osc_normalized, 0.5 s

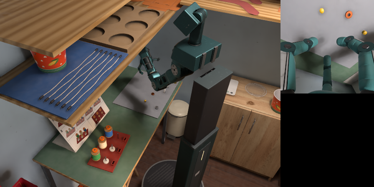R 546 -164 1048, 0 0 -100, -41 91 0, 46, tips 0 -31 152, 27 16 152, -27 15 152. Base. Camera -610 916 2223, 56 -50 -66, -66 -75 1

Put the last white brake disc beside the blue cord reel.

[0.145, -0.719, 0.011, -0.005, 0.001, -0.278, 0.38, 0.000, 0.000, 0.000, 0.000, 0.000, 0.000, 0.000, 0.000, 0.000, 0.000, 0.000, 0.000]
